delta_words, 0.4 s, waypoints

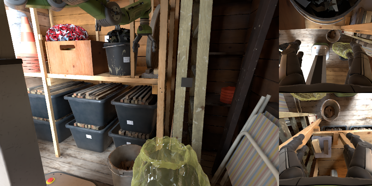R 32 -14 998, 0 100 1, -95 0 31, 112, tips 18 -64 147, 18 63 147, -18 63 147, -18 -63 147. L -209 -153 1067, 3 99 9, 95 0 -30, 126, tips 18 74 147, 18 -74 147, -18 -74 147, -18 74 147. Camera 1022, 0 26 96, 100 0 0

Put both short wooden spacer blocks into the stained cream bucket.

R right 43 down 6 away 92 tipaway 2 tipright 1 open 1t500500500i500501500m500501500r500499500 L left 14 up 10 near 24 tipaway 2
